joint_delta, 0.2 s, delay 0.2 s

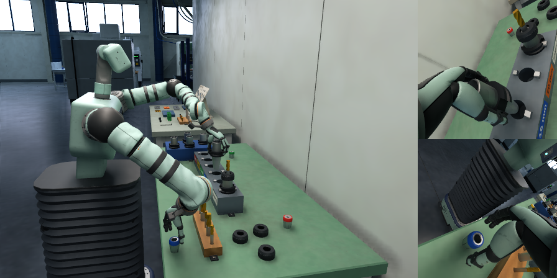R joints 76 104 -108 88 -64 91 14, 299 -513 61, 0 0 -100, -42 91 0, 66, tips 13 0 105, 20 79 106, 5 79 105. L joints 110 32 -92 92 86 -60 80, 529 -82 174, 0 0 -100, -84 54 0, 55, tips 13 -3 106, 20 -70 105, 6 -71 105. Torso joints 224. Camera 239 -1313 576, 19 95 -26, 98 -20 1

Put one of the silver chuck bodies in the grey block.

R500501500501500499500499t500500500i500500500m500500500 L495497499498494501501485t504461493i498522496m499520495
